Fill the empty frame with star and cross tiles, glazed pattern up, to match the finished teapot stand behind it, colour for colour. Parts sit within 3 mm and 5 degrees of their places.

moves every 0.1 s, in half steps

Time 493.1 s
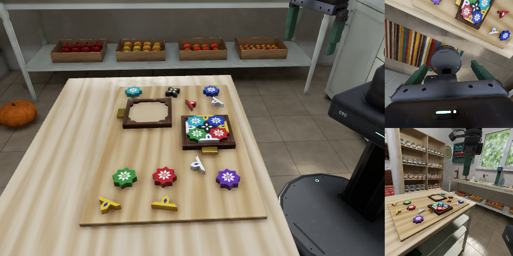C536 R567563421500600500448500585110e647465444

R500502500
B505500500
B517501500
B532503500
B545504500
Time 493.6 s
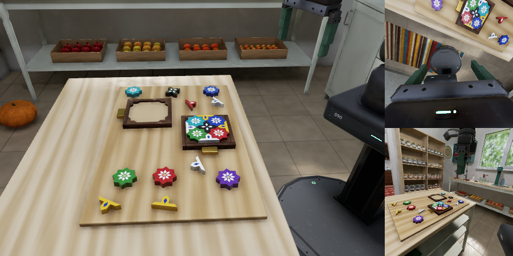C536 R560562415500600500448500585110e641465440

B553505500
B555505500
B551504500
B541503500
B527502500
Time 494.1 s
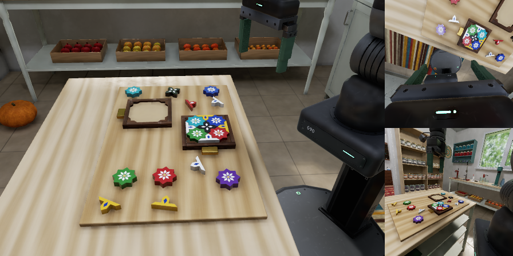C536 R535563399501600500448500586110e621465424

B511500501
R510498501
hold
hold
hold
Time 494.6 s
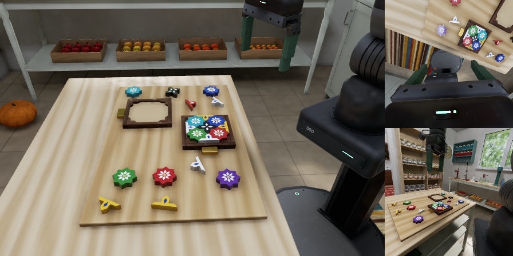C536 R536563399500600500448500585110e620465424

hold
hold
hold
R495512494500504500460
R484528485500508500460
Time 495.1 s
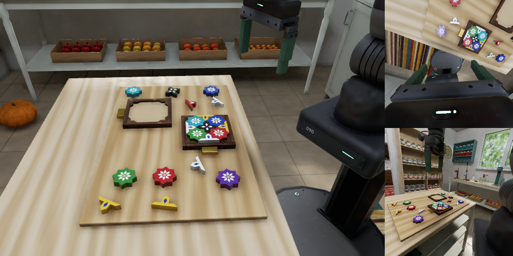C536 R535564398500600500450500586110e619465423

R465556470500514500460
R450578459500520500500
R441588454499522502460
R440590452499522502460
R440592452499524502500
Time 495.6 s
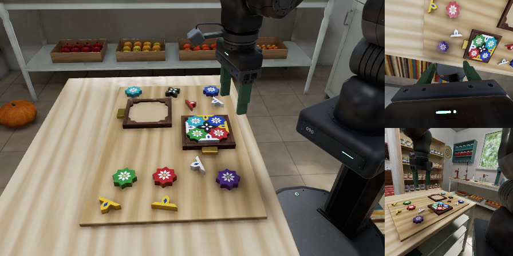C536 R519586387501600500467500594070e596470409

R437592453499524502500
R437592453499524502500
R439592454499524502500
R440590452499524502500
R438590451499524502500
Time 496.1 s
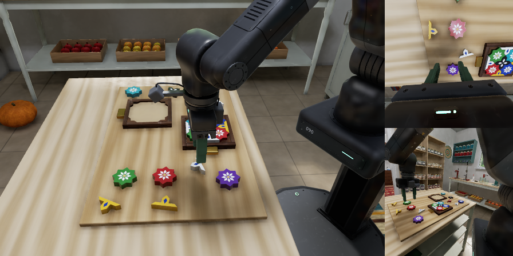C536 R502611374500600500489500599045e570484393

R437586453500524500500
R437580453499524502500
R443558455499522502500
R451536462499520502500
R468520475499514502500
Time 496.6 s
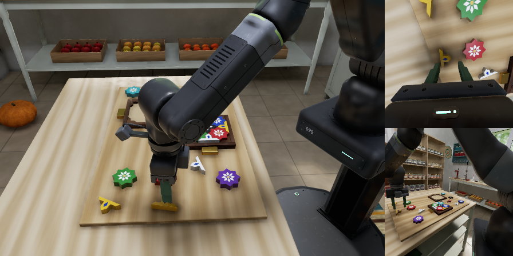C536 R486628363500600500510500599045e553502382

R485510487
R495502494499502502500
hold
R503500499
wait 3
R504502499
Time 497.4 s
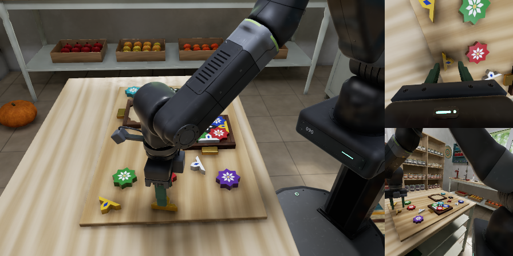C536 R484628361500600500512500599045e551505381

R506502500
hold
hold
hold
R504512499
R507522498
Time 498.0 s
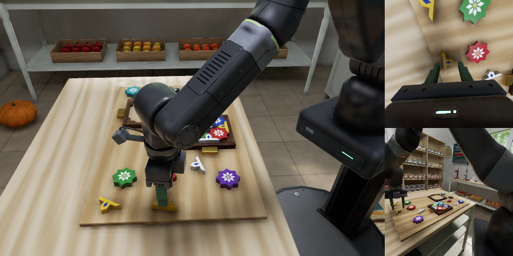C536 R485629361500600500512500599045e551505381

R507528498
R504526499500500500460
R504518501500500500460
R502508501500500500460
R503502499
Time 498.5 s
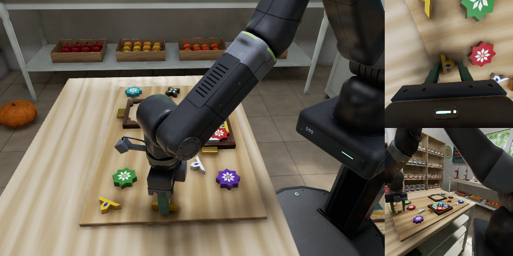C536 R485635361500600500512500599041e549508379

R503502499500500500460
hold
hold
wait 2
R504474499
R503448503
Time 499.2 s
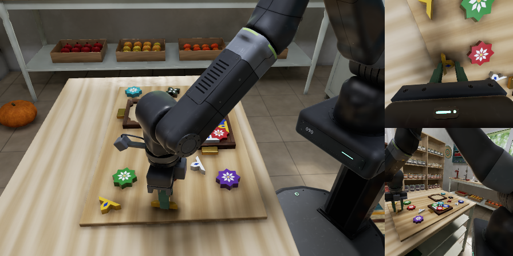C536 R485631361500600500512500599030e550507380

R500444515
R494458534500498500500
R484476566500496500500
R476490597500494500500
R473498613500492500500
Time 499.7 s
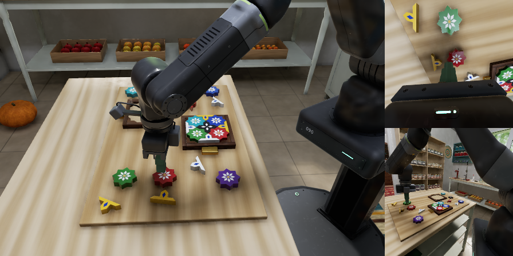C536 R481623379500600500508500600000e551500390

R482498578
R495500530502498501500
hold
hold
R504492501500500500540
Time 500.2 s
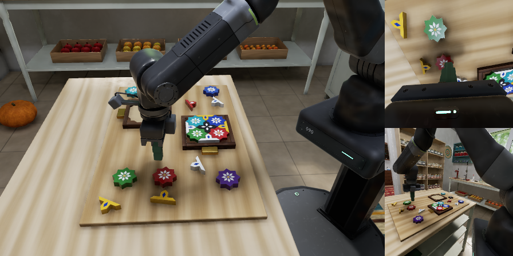C536 R479623386500600500506500600000e549500395

R504484501500500500540
R502476501500500500540
R503474499500500500540
R503476499500500500536
R503482499
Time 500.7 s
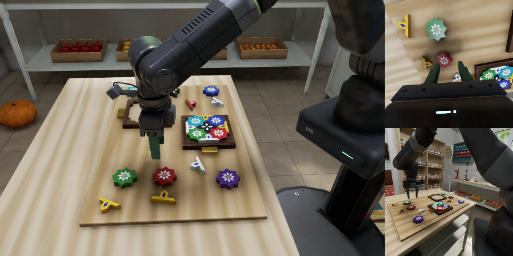C536 R479616386501600500506500600045e551497396

R503492499
hold
hold
R504500499
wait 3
R493506489499504502500
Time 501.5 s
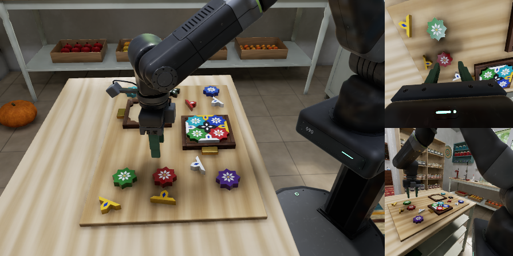C536 R478615386500600500506500600045e552496396

R479514475499508502500
R456526453500516500500
R437534432500524500500
R428540423500528500500
R428538421499528502500
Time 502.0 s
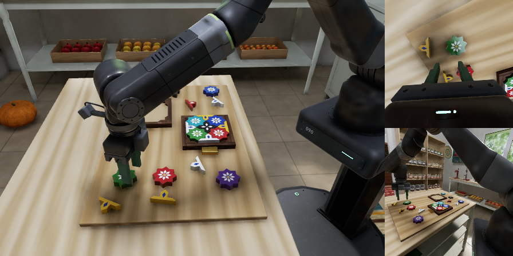C536 R463624370501600500526500597045e542510388

R433530427501526503500
R442522436501522503500
R461516457499514502500
R482508478497508501500
R494502492
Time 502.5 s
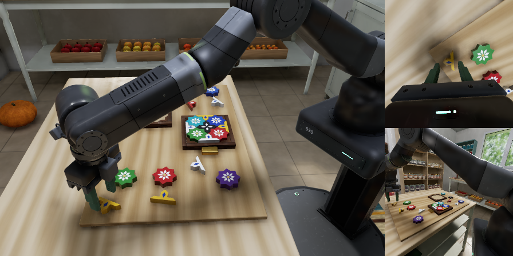C536 R451628357500600500540500592045e535528380

hold
hold
hold
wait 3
R506512500
R507522498
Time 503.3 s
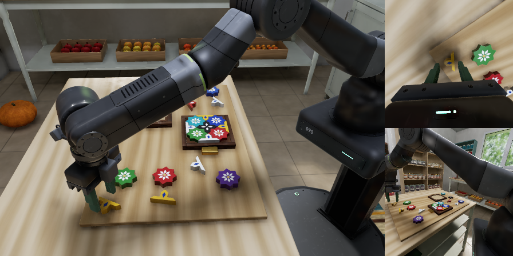C536 R451630357500600500540500592045e535529380

R505528497
R504528499502500501460
R504518501502500501460
R504508499500500500460
R504502499500500500464
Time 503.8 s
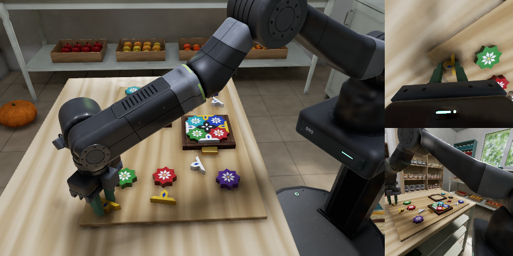C536 R451634357500600500540500592030e533532379

hold
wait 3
R504474501
R505448504
R506442514499506502500
R511458531500510500500
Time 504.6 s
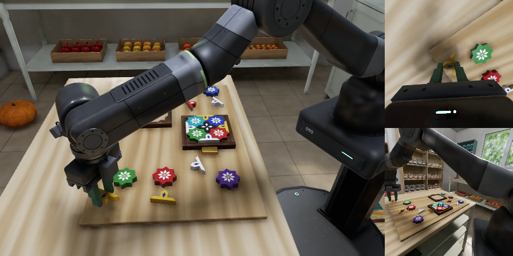C536 R451626358499600500541500591030e535527381

R518474562500520500500
R525488589500530500500
R529496603500534500500
R530500606500534500500
R530500608500534500500
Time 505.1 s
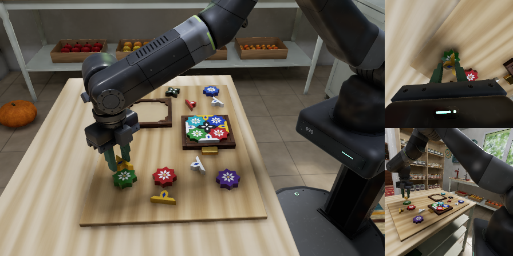C536 R457623382500600500563501577030e538513393

R530500608503534499500
R528500607503534499500
R528500605500534500500
R529500608500534500500
R529500608502534501500
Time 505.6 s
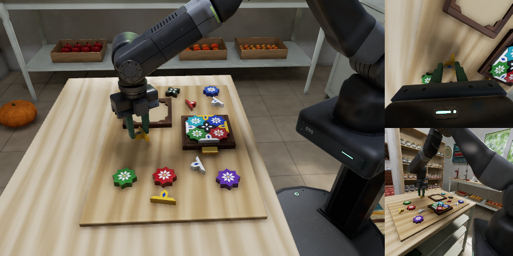C536 R464623412500600500585500553030e540505409

R528500605502534501500
R528500605500534500500
R528504607500534500500
R528510605502534501500
R529514597503532499500
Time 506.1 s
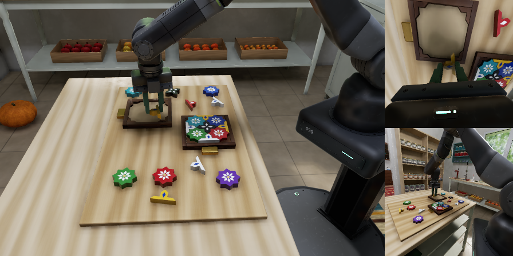C536 R471624441500600500597500522030e541502425

R524518585500526500500
R518516558500518500500
R509512530500510500500
R505506510502504501500
hold
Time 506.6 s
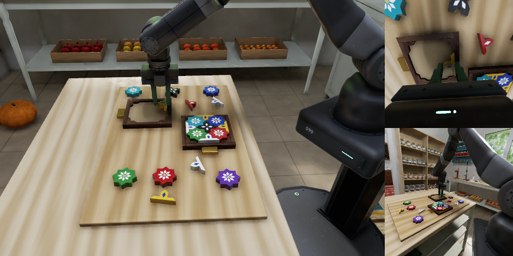C536 R474627455500600500600500507030e541503432

hold
hold
hold
hold
hold
R503500499
hold
R503500499
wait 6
R506502500
R507504498
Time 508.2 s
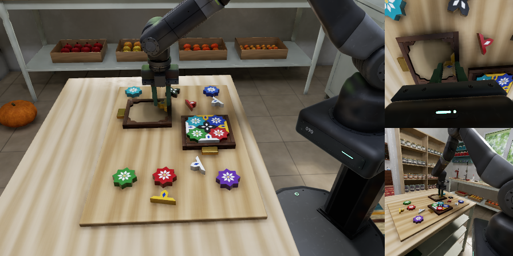C536 R475627455500600500600500507030e541503432

R504506499
R503508499
R503510499
R504510499
R504510499
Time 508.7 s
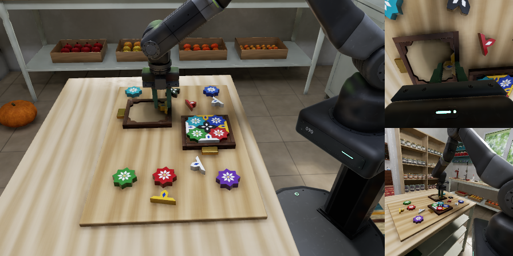C536 R475630455500600500600500507030e540504432

R503510499
R503508499
R502508501
R504508501
R503508499
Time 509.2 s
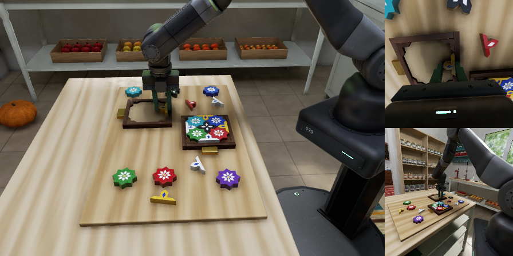C536 R475632455500600500600500507030e539506432

hold
R503500499
hold
hold
R504500499
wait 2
R503500499500500500510
R503500499500500500508
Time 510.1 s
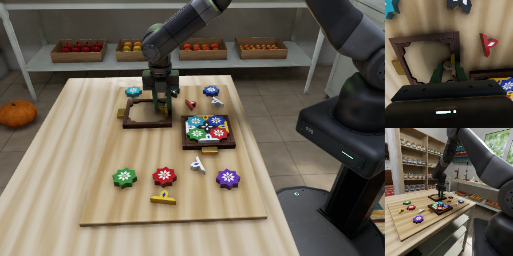C536 R475632455500600500600500507030e538506432

hold
hold
hold
hold
hold
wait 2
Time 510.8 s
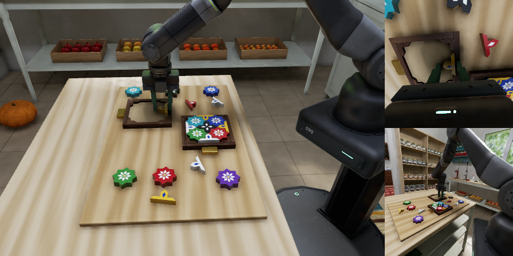C536 R475632455500600500600500507038e538506432

R503486499
R506472500
R520468504500494500500
R538476512500488500508
R572486524500476500500
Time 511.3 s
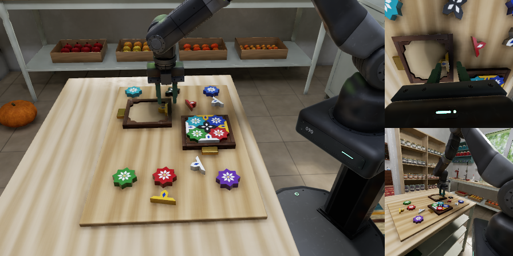C536 R480626457500600500599500514038e543500433

R604496536500464500500
R621502542500460500500
R623508542500458500500
R615512540500460500500
R601514533500466500500
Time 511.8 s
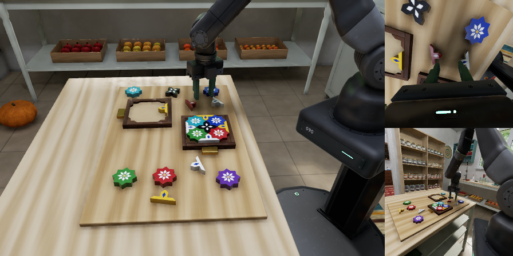C536 R511627468499600500587500550046e555490440

R571512522500478500500
R538510512501488498500
R515506505501494498500
hold
hold
R503500499
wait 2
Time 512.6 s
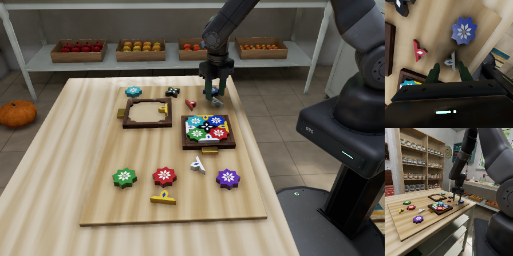C536 R518629471500600500582500557046e558489443

R504510499
R504522499
R504528499
R504526499500500500460
R502516501499500502460
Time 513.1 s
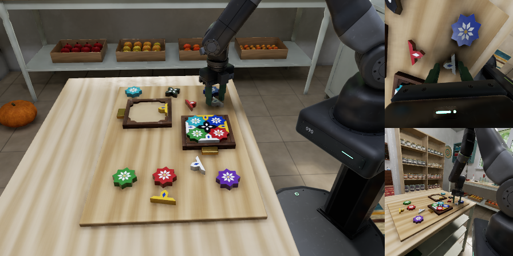C536 R519634471500600500582500557046e554492444

R502508501500500500460
hold
R503500499500500500466
hold
hold
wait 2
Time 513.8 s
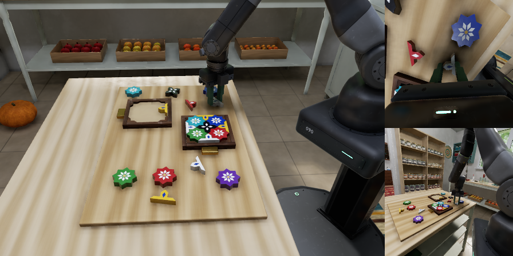C536 R519634471500600500582500557030e554492444

R504474499
R501448498
R489444496500492500500
R468458496500482500500
R433476494500464500500
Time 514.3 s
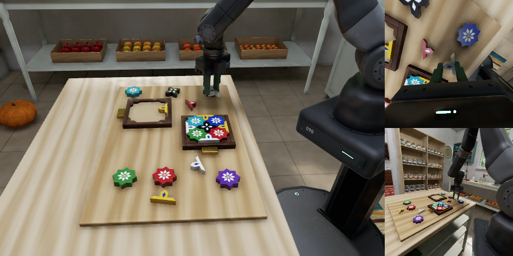C536 R513623470500600500576500565030e560487442

R400490492500448500500
R384498489500438500500
R382500489499436502500
R382504489499436502500
R384510489499438502500
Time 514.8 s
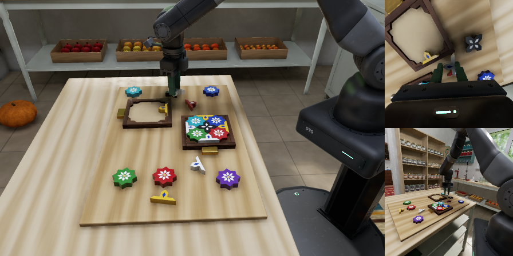C536 R481623468501600500527500596030e546498439

R392516490499442502500
R406518492499448502500
R437516495499464502500
R468512496501482503500
R490506497501494503500
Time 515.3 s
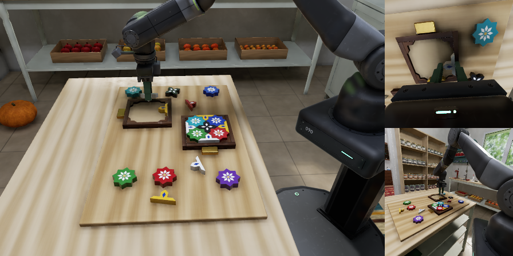C536 R462627466500600500493500600030e535512438

hold
hold
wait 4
R502504501
R502508501
R504510501
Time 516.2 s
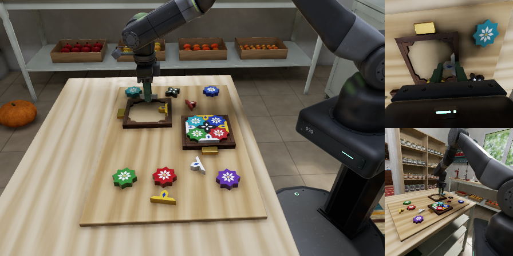C536 R462628466500600500493500600030e534512438

R504510499
R504510499
R503510499
R503510499
R503510499
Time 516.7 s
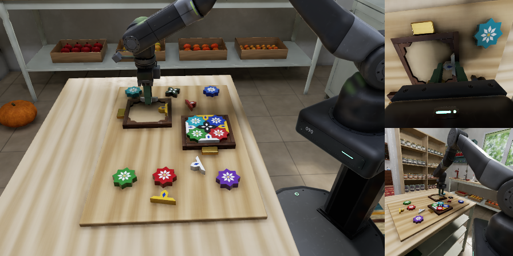C536 R462631466500600500493500600030e533514439

R504510499
R504508499
hold
R503504499
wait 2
R504500499
hold
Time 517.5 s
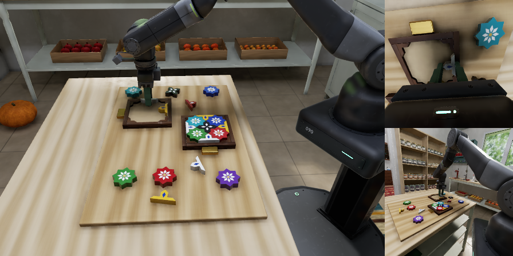C536 R462632466500600500493500600030e533515439

hold
hold
R503500499500500500510
R503500499500500500508
hold
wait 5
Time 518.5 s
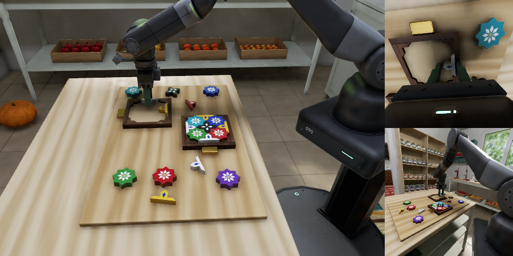C536 R462632466500600500493500600038e533515439

R504486499
R503472497
R506470487
R510476468
R516486434500502500500
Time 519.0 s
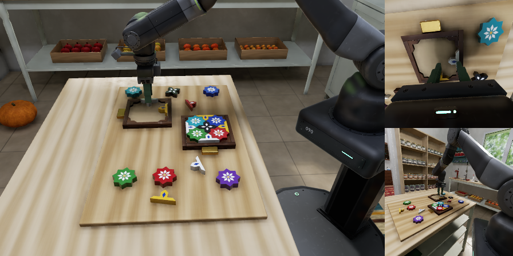C536 R463626461500600500493500600038e535511436

R523494407500506500500
R527498393500506500500
R526500391500506500500
R526500389500506500500
R526500389500506500500
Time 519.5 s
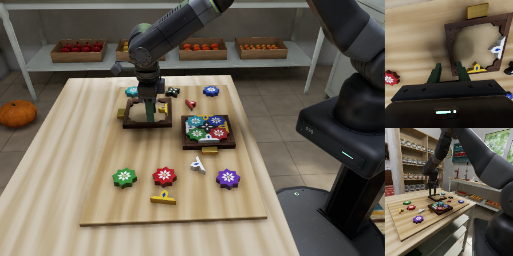C536 R469626432500600500499500600038e539504421

R528500389500506500500
R528502389498506499500
R526500389497506501500
R526500389499506502500
R528500389500506500500
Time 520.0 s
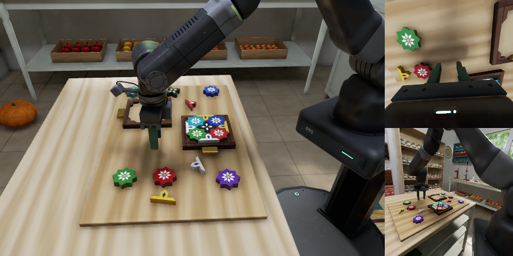C536 R476626401500600500505500600038e545501404

R525502391500506500500
R525504391498506499500
R525508391498506499500
R525512399500506500500
R523514411500504500500
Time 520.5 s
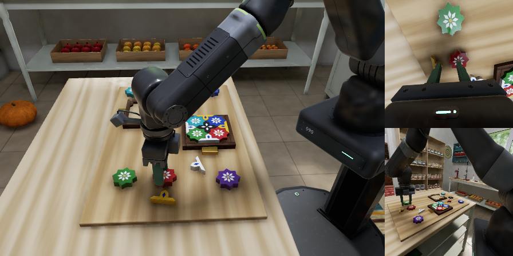C536 R482628372500600500511500599038e549503388

R516512440
R510508468500502500500
R506504487
R503502497
hold
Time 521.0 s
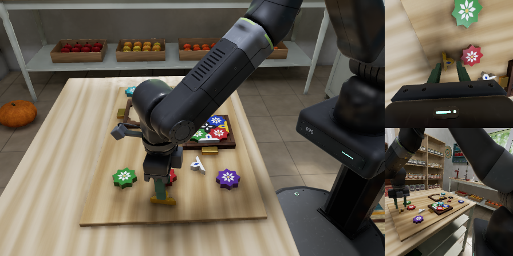C536 R483629366500600500512500599038e550505383

hold
hold
hold
hold
R503500499500500500497
R503500499500500500497
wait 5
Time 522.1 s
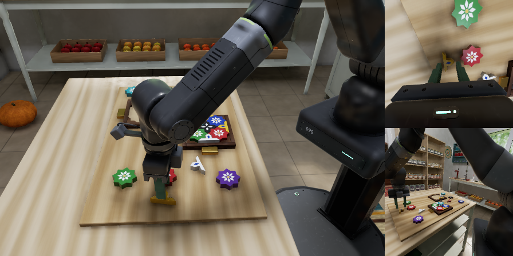C536 R483629366500600500512500599035e550505383

R504512501
R504522501
R504526499
R504524499499500502465
R504518499
